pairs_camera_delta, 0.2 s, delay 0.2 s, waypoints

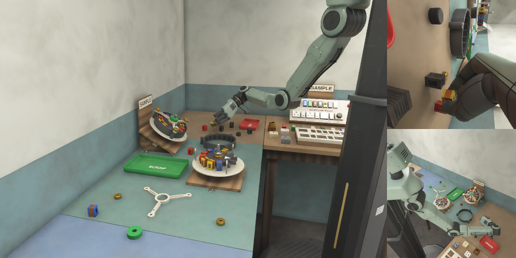R 122 -32 1555, -77 55 32, -17 32 -93, 4, tips 19 40 148, 21 74 150, 8 52 79, -13 50 70. Base. Camera 512, 0 -95 -32

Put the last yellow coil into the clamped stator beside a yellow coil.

position x=+1 y=-24 z=-1 rotation rx=-2.5 ry=+13.8 rz=-4.3 grip=-4 thumb thumb_x=+1 thumb_y=+13 thumb_z=-3 index index_x=+2 index_y=-13 index_z=-4 middle middle_x=+0 middle_y=+2 middle_z=-3 ring ring_x=+0 ring_y=+2 ring_z=-3 | base forward=+0 left=+0 turn_left=+0.0
